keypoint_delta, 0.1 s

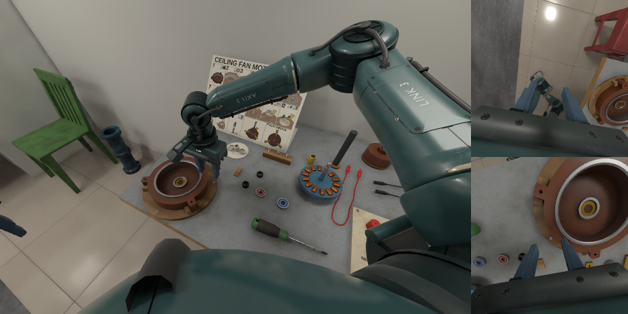R -80 410 341, 0 100 1, -89 0 45, 42. L -406 319 102, 0 100 1, 45 -1 89, 46. Base. Head -18 46. Camera 502, 0 72 70, 100 0 0

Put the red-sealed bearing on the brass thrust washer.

R555507494500500498500500498 L500500500 B500500500
